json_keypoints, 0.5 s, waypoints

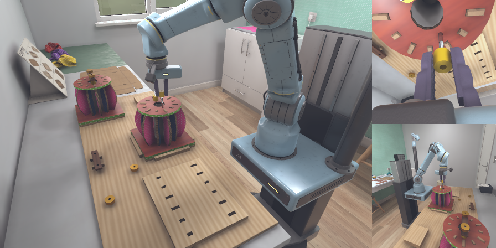R 444 -195 230, 0 0 -100, -94 34 0, 18. Base. Camera 677 475 540, -38 -76 -53, -89 45 0
{"arm": {"points": [444.2, -195.0, 349.7, 462.0, -201.5, 229.7, 426.2, -188.6, 229.7]}, "base": [0.0, 0.0, 0.000]}

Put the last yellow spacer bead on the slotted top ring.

{"arm": {"points": [444.1, -195.2, 336.7, 460.9, -201.2, 216.7, 427.3, -189.1, 216.8]}}
